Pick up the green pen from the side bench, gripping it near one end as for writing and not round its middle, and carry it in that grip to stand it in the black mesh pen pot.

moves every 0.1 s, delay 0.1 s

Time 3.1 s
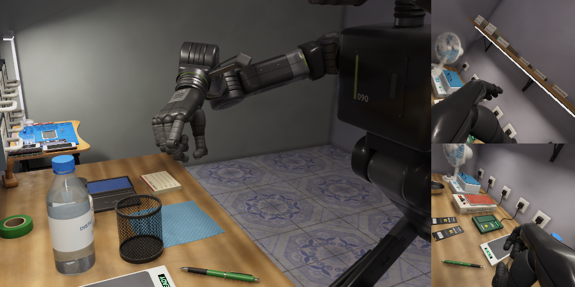C519 R492569407513595470453479414014t517527606i517567608m506543574r490540566l479539560e508556517 L524492385401517499501510600096t515512623i521394624m504394625r487393622l472396602e609518351

R504536475511490514500e503479474
R502536478511491514500e506486473
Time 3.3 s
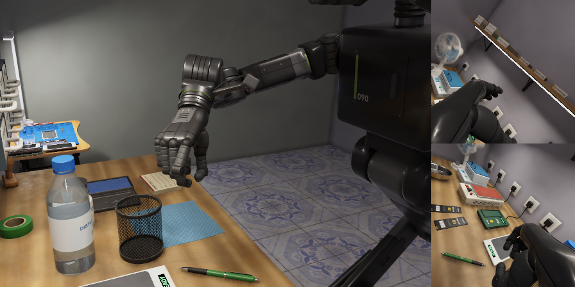C519 R493577401506598480462483409014t517527606i517567608m506543574r490540566l479539560e509554510 L524492385401517499501510600096t515512623i521394624m504394625r487393622l472396602e609518351

R501539481510491513500e509494471
R499541482510491512500e511495471
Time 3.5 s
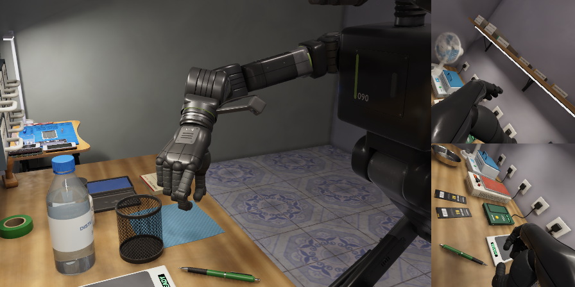C519 R493585397497599488469488406014t517527606i517567608m506543574r490540566l479539560e510550505 L524492385401517499501510600096t515512623i521394624m504394625r487393622l472396602e609518351

R497537486507494509500e511499476
R496534490e510505482
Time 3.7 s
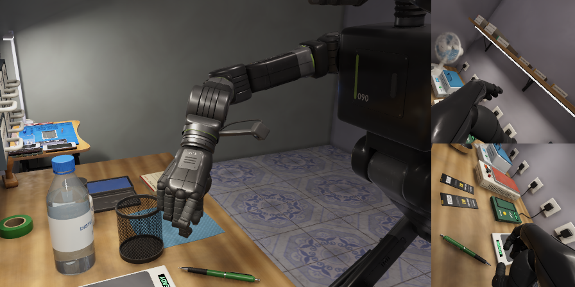C519 R492594393490599495476493403014t517527606i517567608m506543574r490540566l479539560e512549499 L524492385401517499501510600096t515512623i521394624m504394625r487393622l472396602e609518351

R497528494e507503489
R497520497e504498492
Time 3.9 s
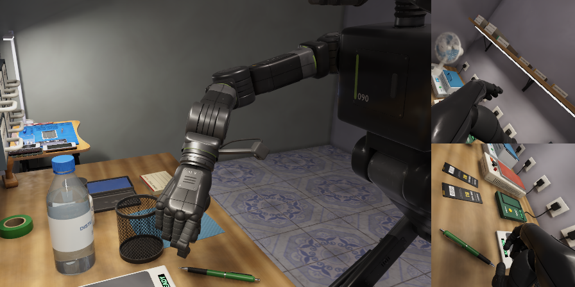C519 R491601391488599496477494403014t517527606i517567608m506543574r490540566l479539560e514550495 L524492385401517499501510600096t515512623i521394624m504394625r487393622l472396602e609518351

R498509499e501496495
R499503500
